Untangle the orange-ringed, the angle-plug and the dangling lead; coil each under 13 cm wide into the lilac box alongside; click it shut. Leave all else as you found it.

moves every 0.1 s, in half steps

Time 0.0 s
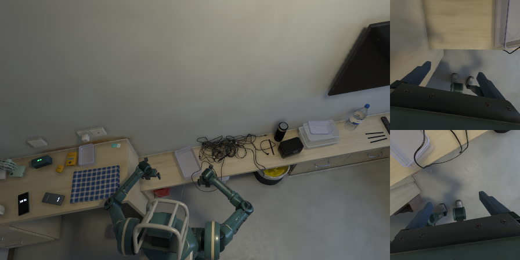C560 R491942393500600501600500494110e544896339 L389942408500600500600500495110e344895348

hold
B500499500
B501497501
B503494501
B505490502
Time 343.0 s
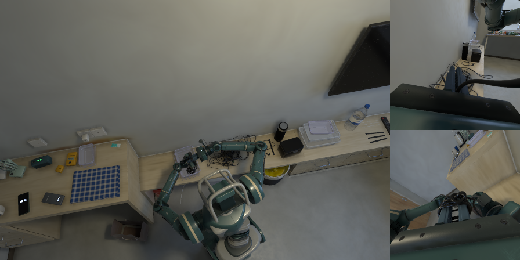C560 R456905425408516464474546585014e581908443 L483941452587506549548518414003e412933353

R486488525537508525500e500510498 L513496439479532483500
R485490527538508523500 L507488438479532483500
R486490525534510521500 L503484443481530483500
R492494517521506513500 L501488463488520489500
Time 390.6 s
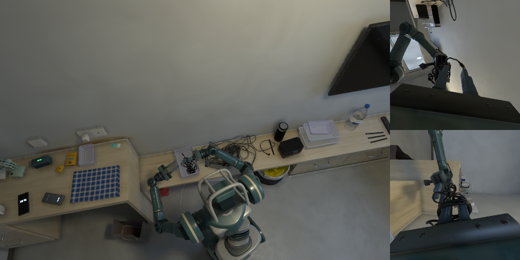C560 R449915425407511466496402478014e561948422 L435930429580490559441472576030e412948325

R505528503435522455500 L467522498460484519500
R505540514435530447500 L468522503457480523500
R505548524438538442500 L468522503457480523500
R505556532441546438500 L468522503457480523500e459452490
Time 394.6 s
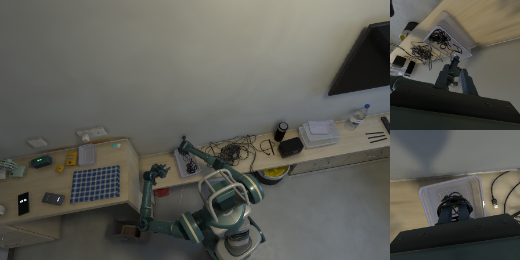C560 R446981477493597523596500529014e512924422 L417942429542571557419500559030e392923325

R500536502
R498536501
R497536503
R497534503
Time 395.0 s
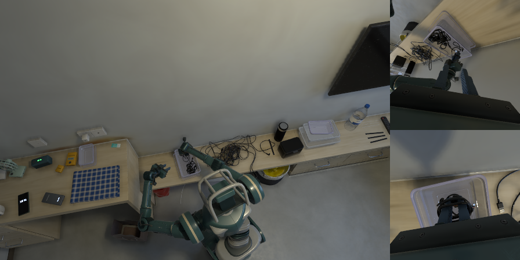C560 R445989478493597523596500529014e508921420 L417942429542571557419500559030e392923325

R500520502
hold
hold
R500500500
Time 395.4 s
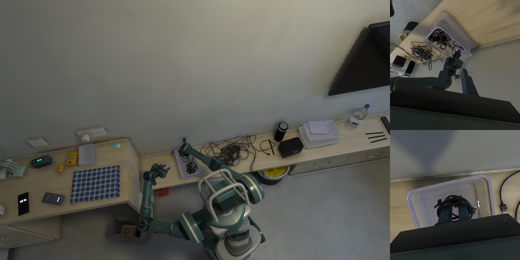C560 R445992478493597524596500529014e505918419 L417942429542571557419500559030e392923325

hold
hold
R499506496
R500510492500500500510
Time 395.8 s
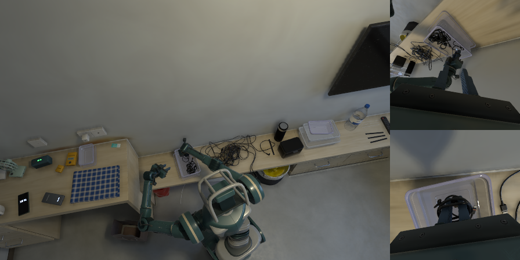C560 R445992478493597524596500529014e505918419 L417942429542571557419500559030e392923325

R502510492500500500505
R502504499
hold
hold
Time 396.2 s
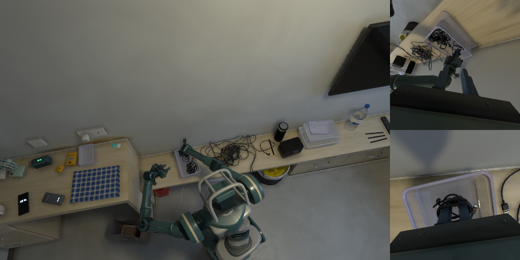C560 R445993477493597524596500529015e506920419 L417942429542571557419500559030e392923325

hold
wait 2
R500498500
R500492500
R500484498
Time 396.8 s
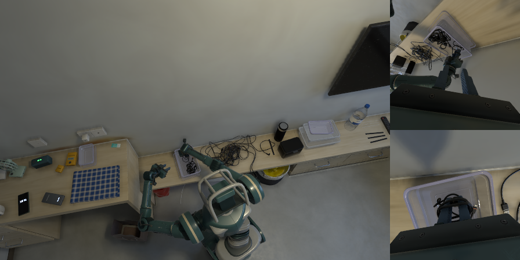C560 R445992477493597524596500529015e507921419 L417942429542571557419500559030e392923325

R501480496
R500480498
R500488498
hold
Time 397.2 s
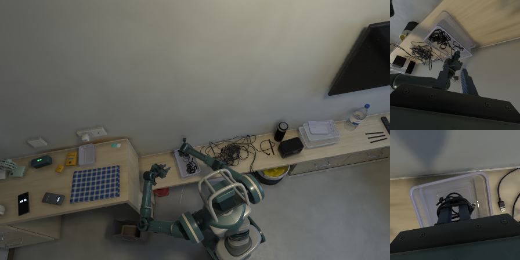C560 R445989476493597524596500529015e510924420 L417942429542571557419500559030e392923325

R500498500
hold
hold
hold
R500504500500500500508
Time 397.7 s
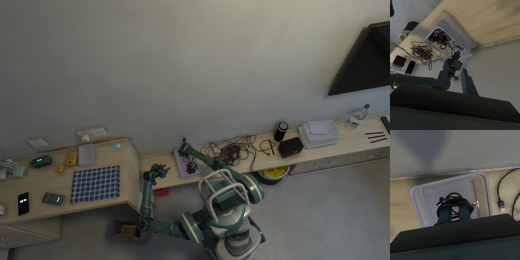C560 R445989476493597524596500529015e510924420 L417942429542571557419500559030e392923325

R500506502
R500508502
R500506502
hold
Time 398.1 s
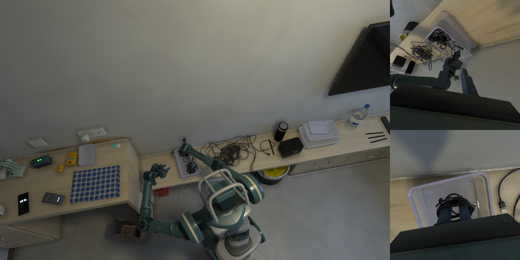C560 R445990477493597524596500529016e509923420 L417942429542571557419500559030e392923325

hold
hold
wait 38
R498500500500498502484 L503502505502502499500
R495492495500488510500 L515518524517510498500
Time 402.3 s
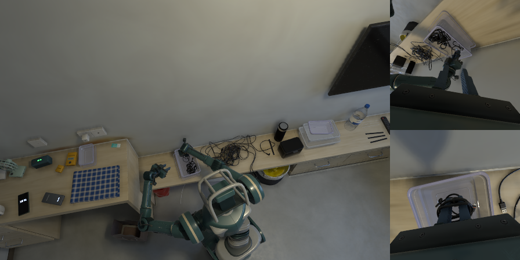C560 R445990477492597523595500530015e509923420 L417942429542570557420500560030e392923325

R492484490498478518500 L529536548536520496500
R491480487499470522500 L537546560544528496500
R489478487499468522500 L537546560547528495500
R491480486499470522500 L537544558548528495500
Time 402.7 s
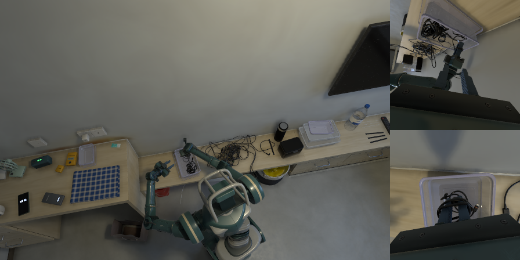C560 R443987474475595520587513547014e520934421 L424950441555551566431484571030e399933330

R491478486499470522500 L537544558546528497500
R491476486499470522500 L538540556540524497500
R491478487499472522500e534516506 L537534550531518499500
R494486490501482515500 L539526542518510500500
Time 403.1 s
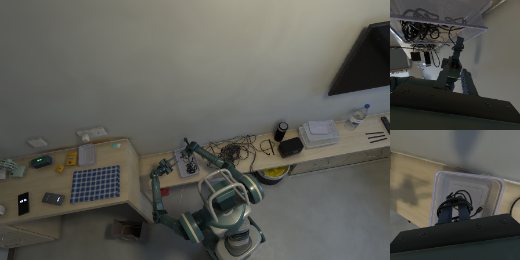C560 R442982471457589512572527564014e527939422 L432959452568531567443465574030e411942342

R499494496501492506500 L538518538
L537514536
L533514535
L523510522
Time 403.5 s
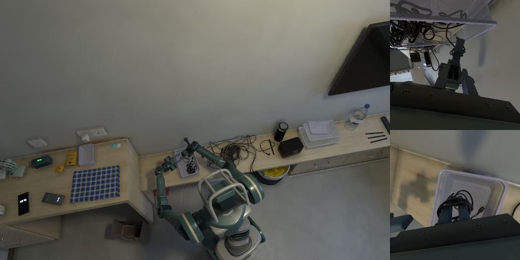C560 R441981471454588511569528567014e528940422 L440962460569529566444463574030e417942350

hold
hold
hold
hold
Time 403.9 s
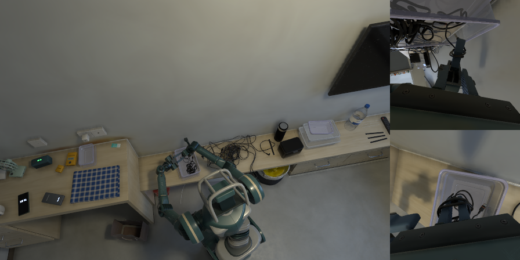C560 R441981471454588511569528567014e528940422 L441963461569529566444463574030e418942350

hold
hold
hold
L508506510
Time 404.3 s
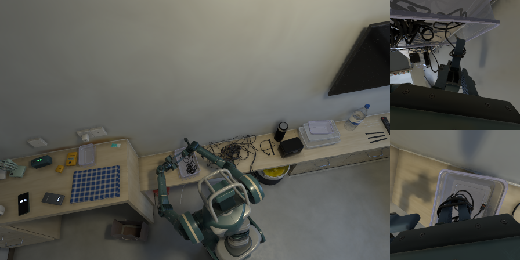C560 R441981471454588511569528567014e528940422 L441963461569529566444463574030e418942350

L516512520
L521514524
L519514523
L521514524
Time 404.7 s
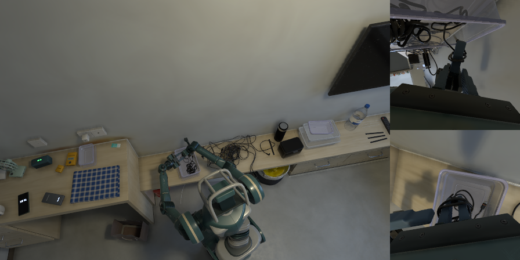C560 R441981471454588511569528567014e528940422 L444966465569529566444463574030e422941355

L521514524
R502496500 L514514518
R504492499 L509514513
R506490499 L507514512
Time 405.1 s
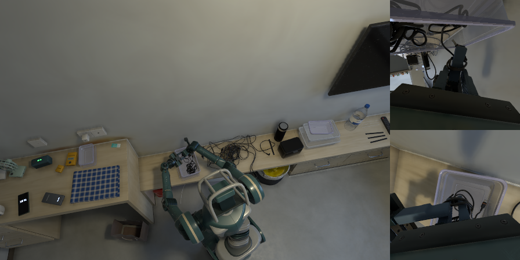C560 R442980471454588511569528567014e529940422 L448969469569529566444463574030e426940360

R504490499 L505512512
R503486495 L500514508500498500497
R502480492 L497516505
R500478490498498501500 L493520504
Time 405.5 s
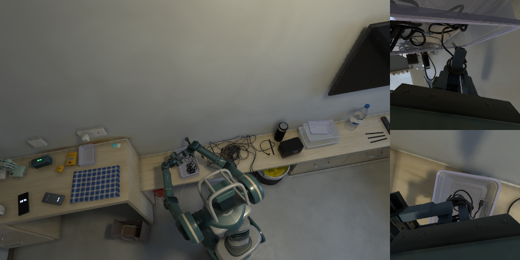C560 R444980472455588512570527566014e530940422 L449969470570528566444464575028e427939362

R500474490 L486524505
R501470488 L485526504
R501466488 L483530504
R503464486 L483532504
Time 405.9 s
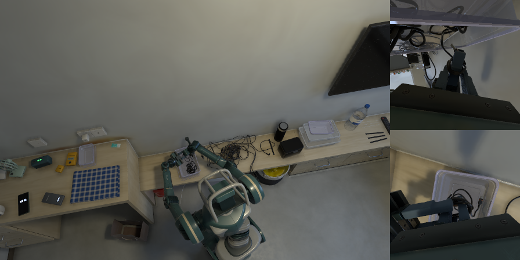C560 R444979472456589512571526566014e530940423 L449969470571527565445464575028e428938363

R503462486 L480534505
hold
L475536502
L475534502
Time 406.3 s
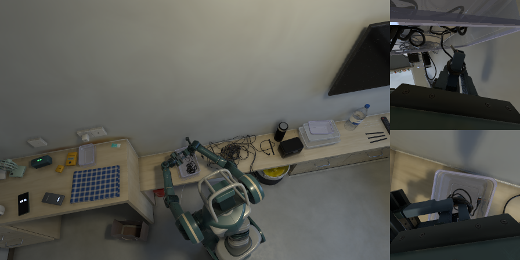C560 R445979472456589513571525565014e531941423 L450969470572526565445464576028e429937364

hold
R497462485
R497458485 L479524503
R497452485497494505510 L481514502
R497450485497494505504 L483506502
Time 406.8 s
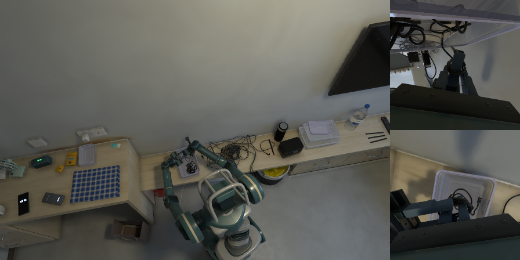C560 R445978472456589513571525566014e531940423 L450968470571527565445464575028e428938363

R499454487 L487504503
R499460487 L487510503
hold
R497474489 L485524504
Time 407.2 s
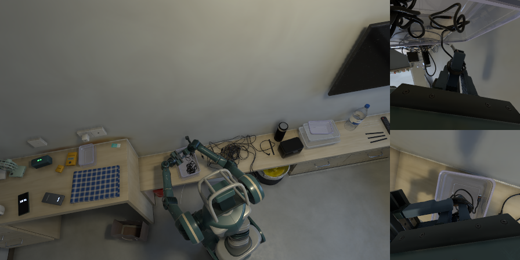C560 R445975471456589512570526566015e531940423 L450965470571527565445464575028e426939361

hold
hold
hold
hold
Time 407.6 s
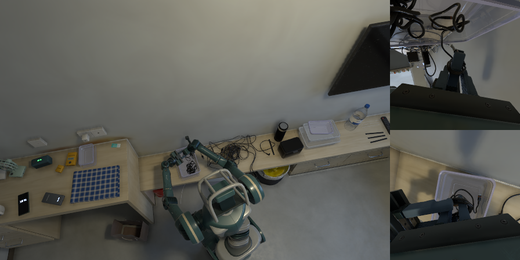C560 R445975471456589512570526566015e531940423 L450965470571527565445464575028e426939361

hold
hold
hold
hold
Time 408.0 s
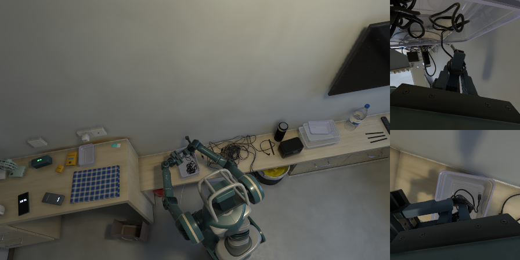C560 R445975471456589512570526566015e531940423 L450965470571527565445464575028e426939361

L488502497
L491482487
R500478492497498503500 L493474486501496504497
R503490497498500501492 L497478489
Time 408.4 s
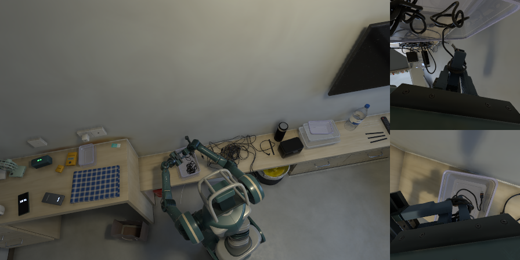C560 R444972470454588511569528567015e531940424 L449962468569529566444463574026e423940357

R504498501498500500492 L494486490
R502500500500500500493 L492494490
hold
hold
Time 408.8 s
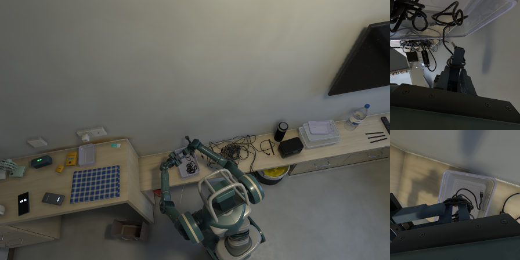C560 R445972470454588511569528566014e531940424 L448960466569529567444463574025e421940355

hold
R500498500 L500500500
R502494499 L501502502
R504490499498498501500 L501504504
R506490499 L499504504
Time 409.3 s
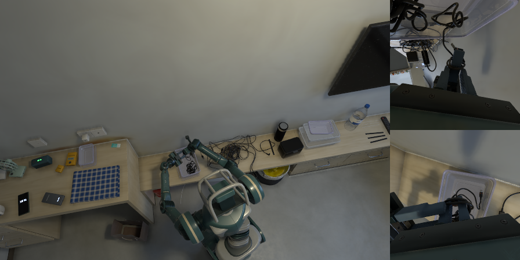C560 R445971470454588510569528566014e532940424 L448960467569529567444463574025e421940356

R505488497 L496508501
R505486495 L492512500
R505484495 L489516502
R505480495 L487520503
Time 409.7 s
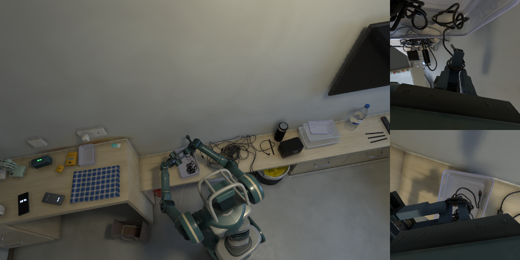C560 R446970470455589510570528566014e532940424 L449960467570527566445463574025e422940356

R505476495500498502500 L483522502
R498500500500500500500 L498500500500498502500
L498500500
L500498500500498502500
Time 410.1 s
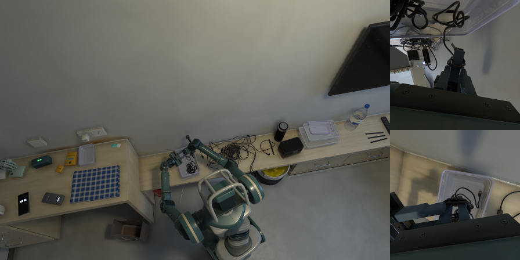C560 R446970470455589510570528566014e532940424 L449959467570527566444463574025e422940356

hold
hold
R500502500
L495496497500498502540
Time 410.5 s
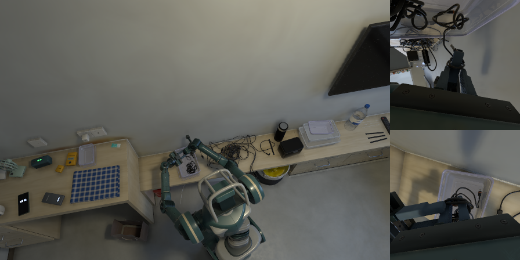C560 R446970470455589510570528566014e532940424 L449960467569528566444463574025e421940356

L483488484500498502540
L476484474500498502540
L474484471500500502538
L475492477
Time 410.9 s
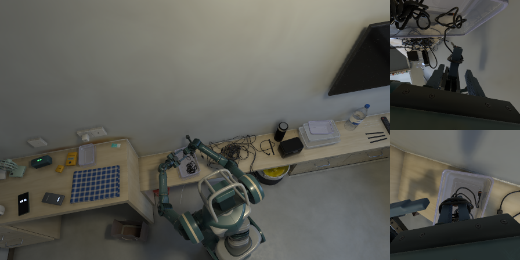C560 R446970470455589510570528566014e532940424 L444957462568529567444462574055e417941351

L475508484500500500500
L476520490
L475526494
L478524497
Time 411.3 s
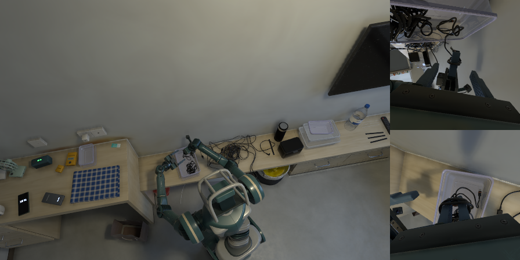C560 R446970470455589510570528566014e532940424 L439960460568529567444462573075e416941349

hold
hold
hold
hold
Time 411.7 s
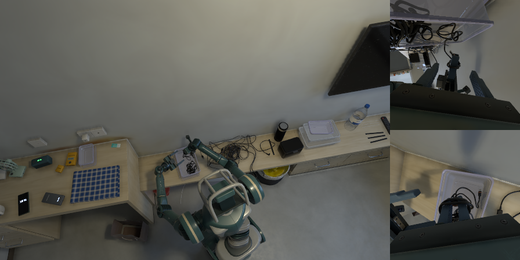C560 R446970470455589510570528566014e532940424 L438962460568529567444462574075e416941349

R502494499500498502500 L503518511500500500480
R504490499 L509536521
R506488499500498502500 L517542525
R507488498 L519534525
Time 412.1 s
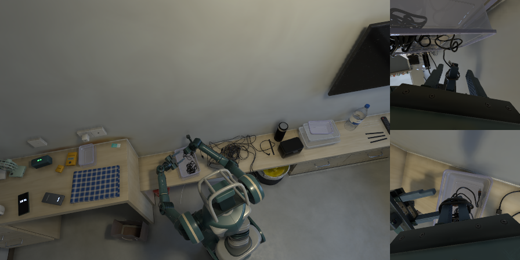C560 R447968470454588510569529567014e533940424 L440968463568529567444462574055e420941354

R504492499 L524524528
R502498500500500500510 L525516531
L529512532
L526512529500498500487
